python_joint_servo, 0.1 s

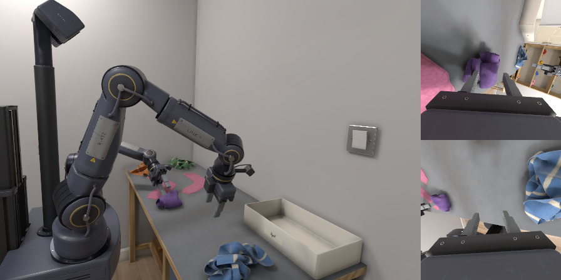R joints -14 20 -34 97 16 68 -25, 437 -256 911, 0 42 -91, 0 -91 -42, 53. L joints 78 59 73 116 -26 42 13, 407 172 822, 17 -82 -54, 11 -53 84, 55. Torso joints 410. Base. Camera 94 -906 1231, 44 89 -14, 90 -44 4
right.servo_j([-0.236, 0.345, -0.587, 1.695, 0.286, 1.192, -0.439])
right.gripper.move(0.053)
left.servo_j([1.357, 1.024, 1.282, 2.029, -0.457, 0.740, 0.218])
left.gripper.move(0.055)
torso.move(0.410)
base.move(0.000, 0.000, 0.000)

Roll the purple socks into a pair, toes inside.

right.servo_j([-0.237, 0.344, -0.587, 1.693, 0.285, 1.195, -0.437])
left.servo_j([1.371, 0.954, 1.327, 2.025, -0.459, 0.786, 0.265])
torso.move(0.409)
